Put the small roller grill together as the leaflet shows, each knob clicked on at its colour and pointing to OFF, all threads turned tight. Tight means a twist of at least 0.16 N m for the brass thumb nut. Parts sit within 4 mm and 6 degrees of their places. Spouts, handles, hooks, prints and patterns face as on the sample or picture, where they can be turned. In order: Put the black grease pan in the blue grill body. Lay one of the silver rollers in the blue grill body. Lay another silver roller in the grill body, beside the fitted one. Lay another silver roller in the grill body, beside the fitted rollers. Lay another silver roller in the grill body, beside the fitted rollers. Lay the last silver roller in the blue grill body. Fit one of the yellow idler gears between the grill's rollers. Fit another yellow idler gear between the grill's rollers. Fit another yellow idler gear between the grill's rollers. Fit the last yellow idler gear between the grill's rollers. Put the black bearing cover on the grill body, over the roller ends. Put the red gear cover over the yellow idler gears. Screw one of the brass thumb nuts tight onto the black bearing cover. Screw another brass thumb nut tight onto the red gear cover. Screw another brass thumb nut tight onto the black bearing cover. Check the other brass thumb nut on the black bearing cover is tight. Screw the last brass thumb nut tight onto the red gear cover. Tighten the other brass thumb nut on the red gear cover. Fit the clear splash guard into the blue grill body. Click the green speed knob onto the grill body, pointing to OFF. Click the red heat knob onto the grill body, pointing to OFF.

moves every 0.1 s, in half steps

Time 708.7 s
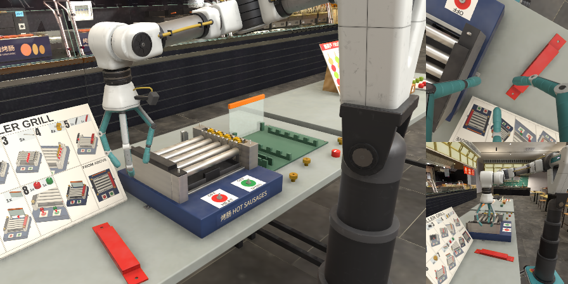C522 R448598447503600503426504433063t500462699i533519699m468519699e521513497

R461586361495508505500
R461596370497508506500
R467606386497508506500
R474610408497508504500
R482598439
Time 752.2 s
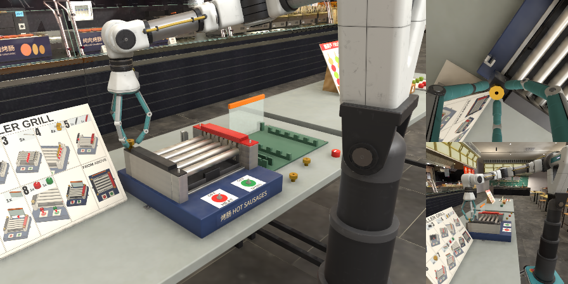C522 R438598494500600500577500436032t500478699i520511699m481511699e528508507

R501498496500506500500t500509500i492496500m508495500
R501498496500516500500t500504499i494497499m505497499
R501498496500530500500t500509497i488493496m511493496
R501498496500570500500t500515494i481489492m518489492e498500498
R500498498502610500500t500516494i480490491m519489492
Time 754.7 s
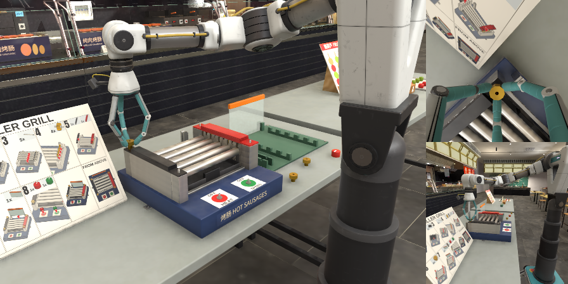C522 R438598494500600500557500582019t500484698i514508698m486508698e530523502

R503496496500618500500
R503496496500570500500
hold
hold
hold
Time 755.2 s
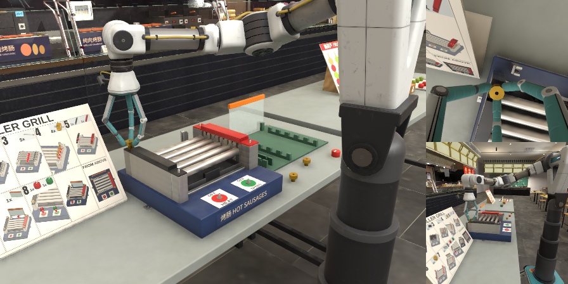C522 R438598494500600500585500552019t500484698i514508698m486508698e530526501

hold
R503496496500496500500t500510496i484494494m514490494
R503496496500492500500t500503499i495498498m505497498
R503496496500476500500t500499500i501500500m499500500
R501496496500454500500t500499500i501501500m499501500
R501498496500416500500t500499500i501501500m498501500e495480507
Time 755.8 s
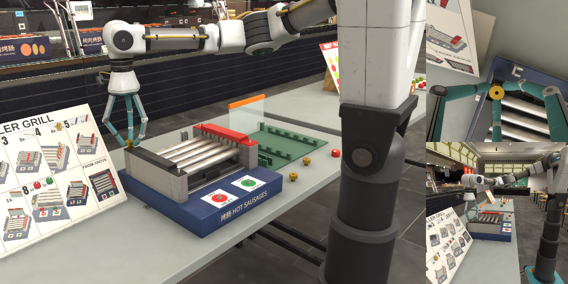C522 R438598494500600500580500560023t500481699i516508699m485509698e530525501

R501498496500380500500t500499500i501501500
R500498498500354500500t500499500m499501500
R500498498500340500500e498468512
R500496498500334500500
R500496498500332500500
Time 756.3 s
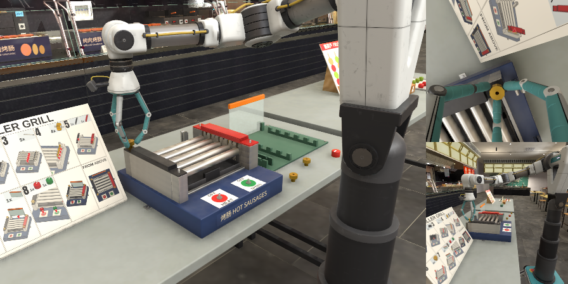C522 R438598493500600500501500600026t500480699i517510699m484510699e529520503

R502498498500332500500t500499500i501501500m498501500
R500498498500332500500e495476505
R502498498500332500500t500498501m498501501
R500496498500332500500i501501501
R501498496500334500500e495480503
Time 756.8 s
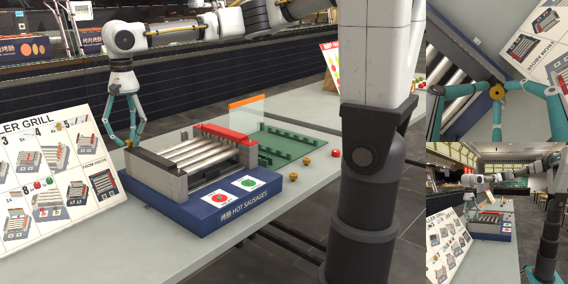C522 R438598494500600500410500544030t500478699i518511699m481511699e529516505

R501498496500332500500
R501496496500332500500e495478503
R501496496500332500500
R503498496500332500500m499500500
R500498498500332500500e496480501
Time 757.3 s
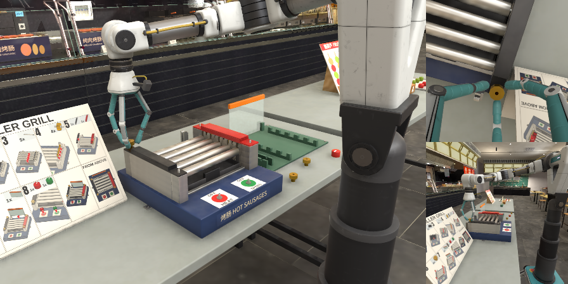C522 R438598493500600500421500439031t500478700i519511700m481511699e528512506

R500498498500332500500
R500498498500332500500
R501496496500332500500i501500500
R501496496500332500500e496484499
R501496496500332500500
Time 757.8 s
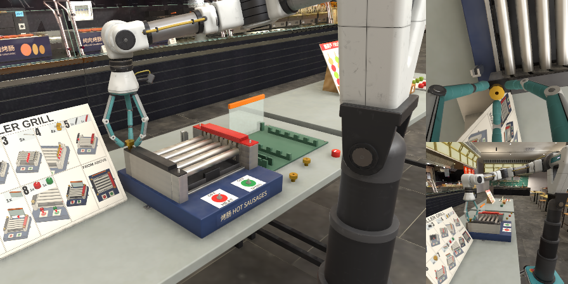C522 R438598493500600500521500402032t500478700i520511700m480511700e528509506

R501498496500332500500
R502498498500332500500e496488499
R502498498500342502500
R500496498500382502500
hold
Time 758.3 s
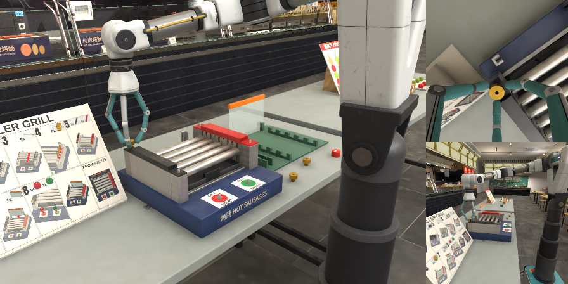C522 R438598494500600500596500470032t500478700i520511700m480511700e527507507

hold
hold
hold
hold
R503500496t500503500i497499500m503499500
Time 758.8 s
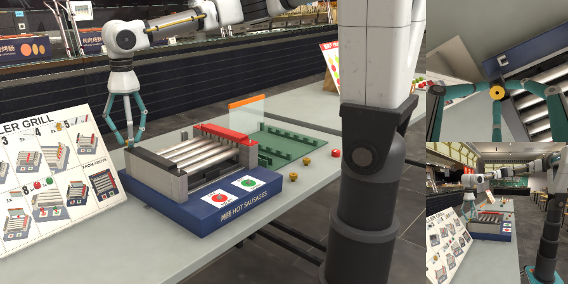C522 R438598493500600500599500483032t500478700i520511700m480511700e527507507

Rt500505500i495497500m504498500
R502502498502512500500t500505500m504498500
R500500498502526500500t500505500i495497500m504497500
R500500498500540500500t500499500i499500500m504497500
R501498496500548500500t500501500i498499500m501500500
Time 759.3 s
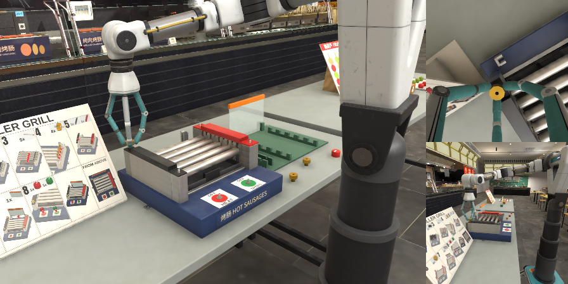C522 R438599493500600500595500470023t500481700i516509700m485509700e528507507

R501498496500558500500t500512496i485492494m513492495e496500497
R500498498500566500500t500521492i474486488m524486489
R501498496500572500500t500522492i473485488m526484488
R501496496500576500500
R501496496500578500500t500519493
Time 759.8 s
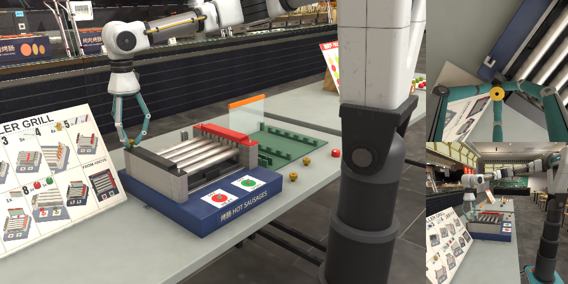C522 R438599494500600500573500431019t500485699i515507699m487509699e528508507

R501496496500578500500i473488488
R501496496500578500500i473488489m525483488
R501496496500578500500e497504495
R501496496500578500500t500521492i471487487m526482487
R501496496500578500500t500519493i473488488m525483488
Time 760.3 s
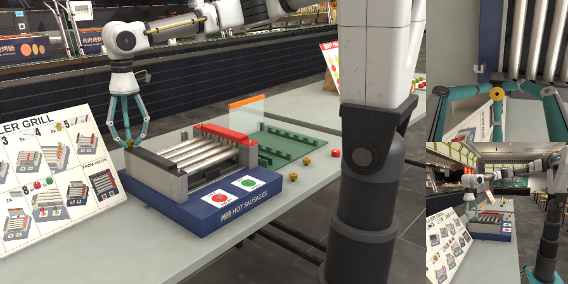C522 R438599494500600500528500404019t500485699i514507699m487509699e528509506

R501496496500578500500
R501496496500578500500t500522492i469487486m528481486
R501496496500578500500t500520493i471488488m526482488e498504498
R501496496500578500500t500519493i473489489m525483488
R501496496500578500500t500522492i469487487m529481486
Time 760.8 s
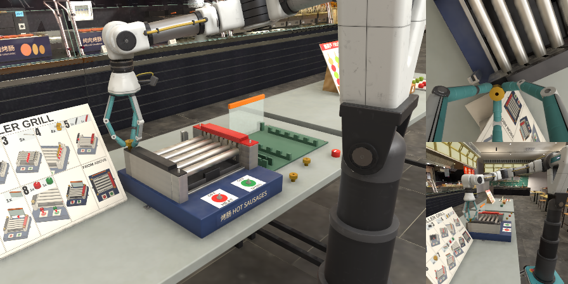C522 R438599494500600500476500403019t500485699i514507699m486509699e528510506

R501496496500578500500t500520493i471488488m527483487
R501496496500578500500t500519493i473489489m525483488
R501496496500578500500
R501496496500578500500e498504498
R500496498500576500500t500522492i469487487m529482486
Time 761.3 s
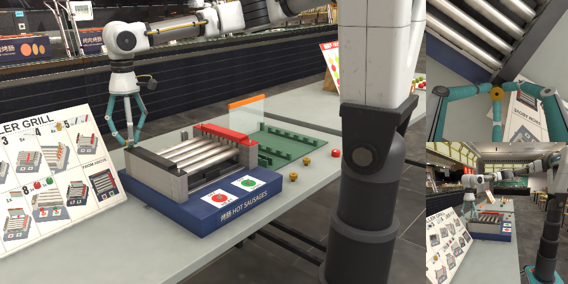C522 R438599493500600499431499428019t500485699i514508699m486508699e529512506

R500496498500576498500t500520493i472488488m527483487
R500496498500578498500t500519493i473489489m526484488
R500496498500578500500t500522492i469487487m529482486
R500496498502578500500t500519494i473489489m526484488
R500496498502578500500t500519493
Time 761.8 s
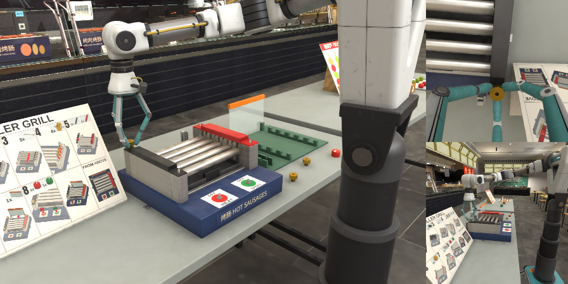C522 R438599493500600500404500471019t500485699i514508699m486509699e529513506

R500496498500578500500e497508495
R500496498500578500500t500522492i469487487m529482486
R500496498500578500500t500520493i471488488m527483487
R500496498500578500500m528483487
R500496498500578500500t500523491i467486485m531481484e499506496
